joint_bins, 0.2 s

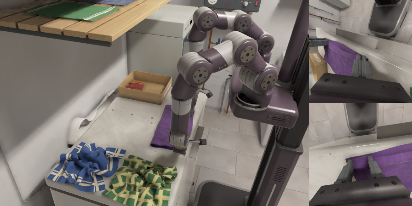R joints -28 53 19 113 -1 -4 24, 326 -48 21, -1 0 -100, -7 100 0, 46. L joints 40 44 51 85 53 40 -91, 294 237 23, 2 -65 -76, -2 76 -65, 4. Torso joints 830. Base. Camera 138 1098 812, 28 -79 -54, -94 -34 2

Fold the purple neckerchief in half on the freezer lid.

128 128 128 128 128 128 128 124 126 126 129 130 130 128 128 59 128 128 128 128
